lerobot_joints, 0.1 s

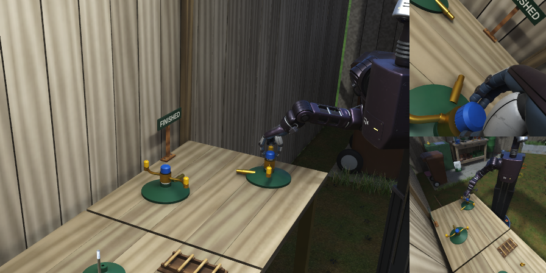R joints -36 35 27 133 21 -73 39, 294 -383 103, 0 0 -100, 85 -53 0, 34, tips 11 17 104, 20 63 105, 6 64 105, -8 33 52, -18 33 47. Torso joints 787. Base. Camera 780 1234 849, -14 -91 -38, -99 13 3
{"j1.pos": -36.1, "j2.pos": 34.5, "j3.pos": 27.2, "j4.pos": 132.5, "j5.pos": 20.7, "j6.pos": -73.2, "j7.pos": 39.2, "grip.pos": 42, "thumb_x.pos": 10.7, "thumb_y.pos": 16.6, "thumb_z.pos": 103.9, "index_x.pos": 19.8, "index_y.pos": 62.7, "index_z.pos": 105.2, "middle_x.pos": 5.5, "middle_y.pos": 63.7, "middle_z.pos": 105.2, "ring_x.pos": -7.9, "ring_y.pos": 33.5, "ring_z.pos": 51.9, "little_x.pos": -17.5, "little_y.pos": 32.6, "little_z.pos": 46.8, "t1.pos": 787.4, "forward.pos": 0.0, "left.pos": 0.0, "turn_left.pos": 0.0}

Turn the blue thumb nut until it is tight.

{"j1.pos": -45.0, "j2.pos": 42.9, "j3.pos": 31.2, "j4.pos": 128.2, "j5.pos": 37.0, "j6.pos": -58.0, "j7.pos": 23.4, "grip.pos": 44, "thumb_x.pos": 12.4, "thumb_y.pos": 15.4, "thumb_z.pos": 103.9, "index_x.pos": 19.8, "index_y.pos": 64.4, "index_z.pos": 105.2, "middle_x.pos": 5.5, "middle_y.pos": 63.7, "middle_z.pos": 105.2, "ring_x.pos": -7.9, "ring_y.pos": 33.6, "ring_z.pos": 54.5, "little_x.pos": -17.5, "little_y.pos": 32.6, "little_z.pos": 49.8, "t1.pos": 787.5, "forward.pos": 0.1, "left.pos": 0.1, "turn_left.pos": 0.0}
